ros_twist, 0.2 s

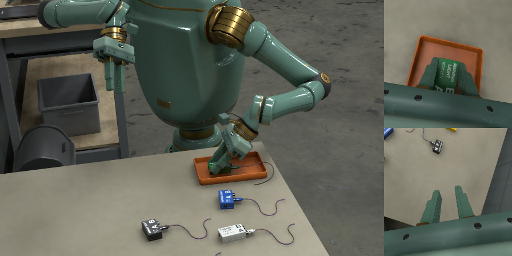R 499 176 284, 47 44 -76, 85 0 52, 26. L 318 349 25, 51 -43 -75, -65 -76 0, 34. Camera 1485 1351 939, -65 -60 -46, -66 75 -4

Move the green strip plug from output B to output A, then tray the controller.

right_twist: {linear: {x: 0.000, y: 0.000, z: 0.000}, angular: {x: 0.00, y: 0.00, z: 0.00}}
right_gripper: {position: 0.026}
left_twist: {linear: {x: -0.004, y: -0.001, z: -0.020}, angular: {x: 0.00, y: 0.00, z: 0.00}}
left_gripper: {position: 0.024}
